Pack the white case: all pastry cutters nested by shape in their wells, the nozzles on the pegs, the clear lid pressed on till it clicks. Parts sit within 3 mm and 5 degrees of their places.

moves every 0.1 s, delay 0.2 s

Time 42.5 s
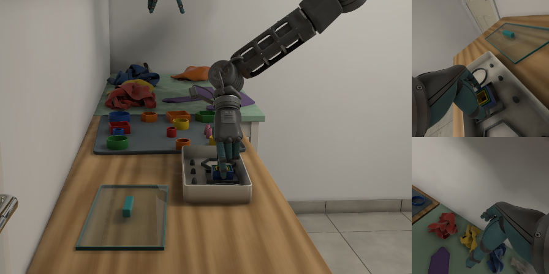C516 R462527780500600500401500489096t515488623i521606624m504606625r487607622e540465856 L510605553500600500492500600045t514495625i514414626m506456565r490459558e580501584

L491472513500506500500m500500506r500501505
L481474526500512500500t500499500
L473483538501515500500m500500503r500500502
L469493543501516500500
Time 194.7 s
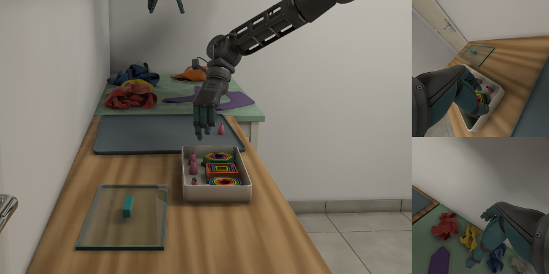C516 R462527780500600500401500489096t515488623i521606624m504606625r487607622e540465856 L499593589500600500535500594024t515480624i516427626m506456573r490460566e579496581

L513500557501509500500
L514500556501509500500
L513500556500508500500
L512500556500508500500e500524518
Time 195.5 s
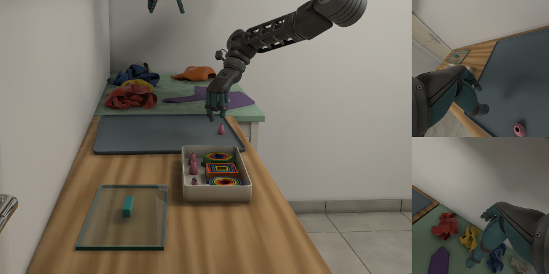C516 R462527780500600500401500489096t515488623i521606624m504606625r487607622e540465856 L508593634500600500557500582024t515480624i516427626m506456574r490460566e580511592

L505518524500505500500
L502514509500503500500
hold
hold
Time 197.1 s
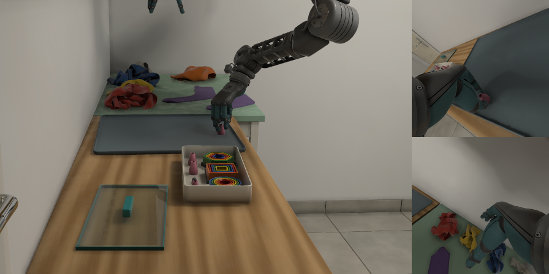C516 R462527780500600500401500489096t515488623i521606624m504606625r487607622e540465856 L512606652500600500566500575008t515470624i516439626m506456574r490460566e580523603

Lt500495498i501506497m500500499r500500499
Lt501492498i501508497m500500497r500500497
Li501507498
Lm500500497r500500497
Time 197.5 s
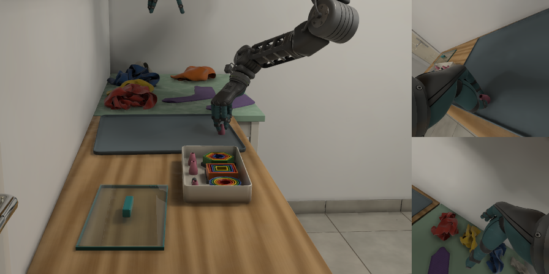C516 R462527780500600500401500489096t515488623i521606624m504606625r487607622e540465856 L512606651500600500566500575006t515470624i516442626m506456574r490460566e580523603

L500498500m500500497r500500497
L500488500m500500497
L499476497m500500497r500500497
L497468484500497500500
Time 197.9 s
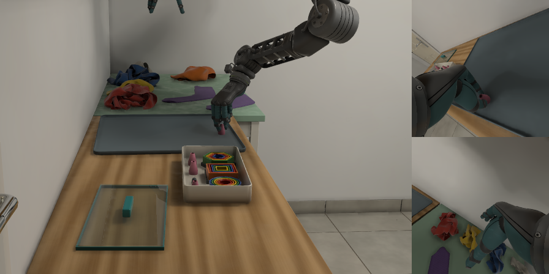C516 R462527780500600500401500489096t515488623i521606624m504606625r487607622e540465856 L512606652500600500566500575005t515469624i516442626m506456570r490460562e580523603

L494468469500494500500m500500497r500499498e499477475
L491478454500493500500e498471471
L489491446500492500500e499470472
L489499442500492500500m500500498r499499499e500470476
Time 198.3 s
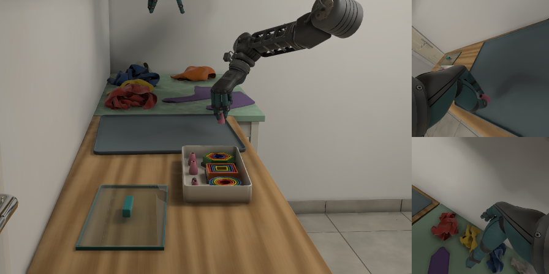C516 R462527780500600500401500489096t515488623i521606624m504606625r487607622e540465856 L511595646500600500563500578005t515469624i516442626m506456567r490460559e581517597

L489501441500492500500
L488500440500492500500
L488501440500492500500
L488500441500492500500
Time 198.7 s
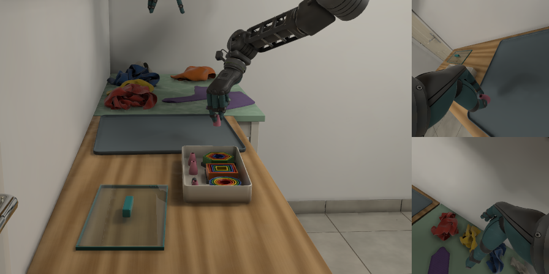C516 R462527780500600500401500489096t515488623i521606624m504606625r487607622e540465856 L508592623500600500554500584005t515469624i516442626m506456565r490458558e581505587

L489500441499492499500
L489500441499492500500
L488500441500492500500
L489500441500492500500e494487494
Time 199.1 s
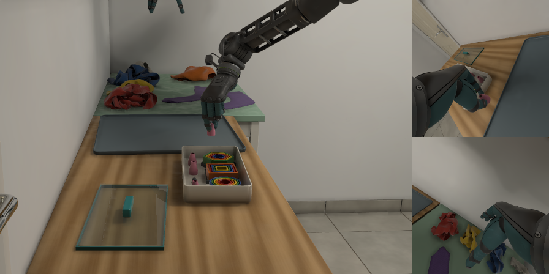C516 R462527780500600500401500489096t515488623i521606624m504606625r487607622e540465856 L503593596500600500543500590005t515469624i516442626m506456564r489458557e580493580

L488500441500492500500e493491496
L488500441499492500500e493495498
L488500441499492500500
L488501442500492500500
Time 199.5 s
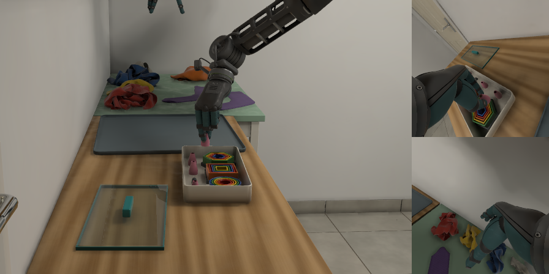C516 R462527780500600500401500489096t515488623i521606624m504606625r487607622e540465856 L499593574500600500534500594005t515469624i516442626m506456564r489458557e578489578

L489503444500492500500
L492506458499494500500
L495509474499496500500
L498508489
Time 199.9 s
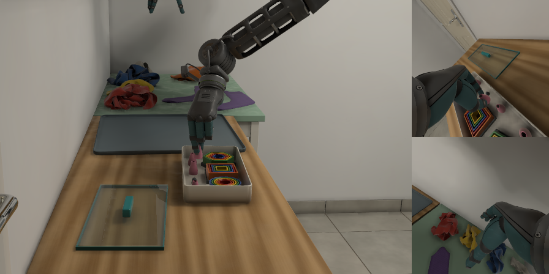C516 R462527780500600500401500489096t515488623i521606624m504606625r487607622e540465856 L495593548500600501521499598005t515469624i516442626m506456564r489458557e574493580

hold
hold
hold
L500503499
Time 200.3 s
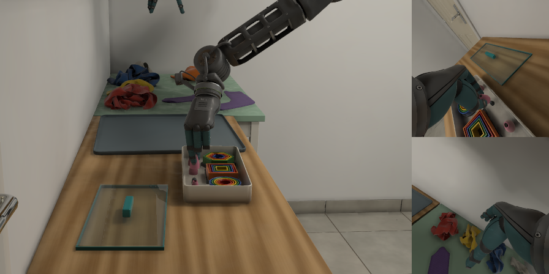C516 R462527780500600500401500489096t515488623i521606624m504606625r487607622e540465856 L495596544500600500519500598005t515469624i516442626m506456564r489458557e573495581

L500508499
L500515499
L500520500
L500520500
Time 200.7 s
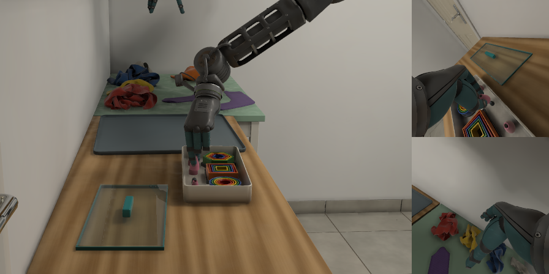C516 R462527780500600500401500489096t515488623i521606624m504606625r487607622e540465856 L495597543500600500519500598005t515469624i516442626m506456564r489458557e573496581

L500515501
L500510500
L500506500
hold
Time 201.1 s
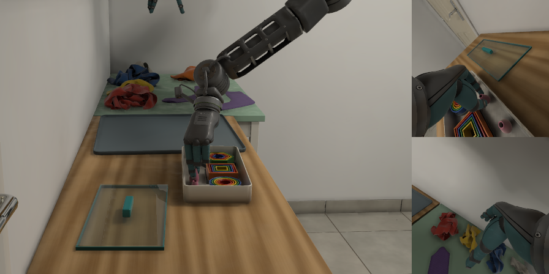C516 R462527780500600500401500489096t515488623i521606624m504606625r487607622e540465856 L495604543501600500519500598005t515469624i516442626m506456564r489458557e571502585

Lt502493498i500506498r500499500
hold
hold
L500500500
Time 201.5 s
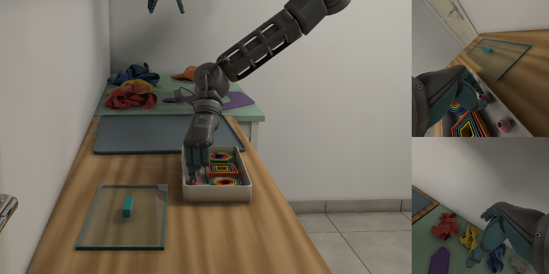C516 R462527780500600500401500489096t515488623i521606624m504606625r487607622e540465856 L494606543500600500519500598005t515469624i516443625m506456564r489457557e571503585

hold
hold
hold
Lt501495499i501503499
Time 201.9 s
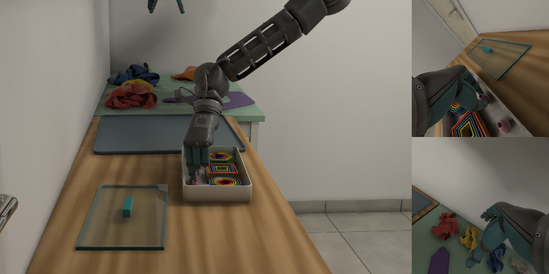C516 R462527780500600500401500489096t515488623i521606624m504606625r487607622e540465856 L495606543500600500519500598006t516470624i516442626m506456564r489457557e571503585

L501501500t500499500i500501500
Lt500502500i500498500
L501500500t500504500i499496500
Lt500508500i499490500m500500502r500501501
L500498500t499519500i499477500r500502504
L499491500t499528500i499469500m500503505r500502506
L500484500i500474500m500501506r500501506
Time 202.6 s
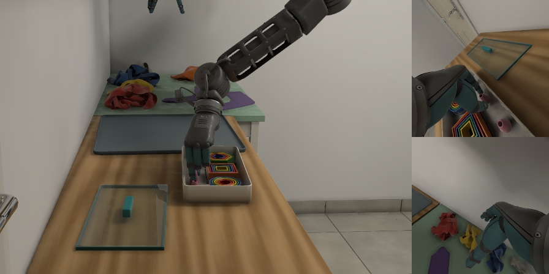C516 R462527780500600500401500489096t515488623i521606624m504606625r487607622e540465856 L495606543500600500519500598015t516475625i515435626m506456565r489458558e571503585

L500475499m500500506r501501504
L500470499m500499505r501500503
L500471499
L500479500r500500501
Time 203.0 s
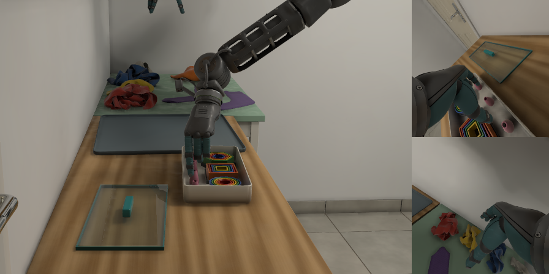C516 R462527780500600500401500489096t515488623i521606624m504606625r487607622e540465856 L495598543500600500519500598054t515501625i515406626m506457572r490460565e573498583

L500489501
hold
hold
hold
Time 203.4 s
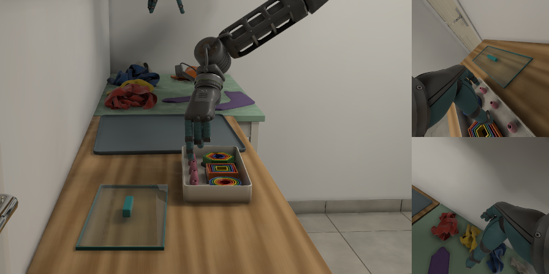C516 R462527780500600500401500489096t515488623i521606624m504606625r487607622e540465856 L495591543500600500519500598055t515502624i515405626m506457574r490460566e575491579

B500503498
B500513491
B500527482
B500541473
B499552465
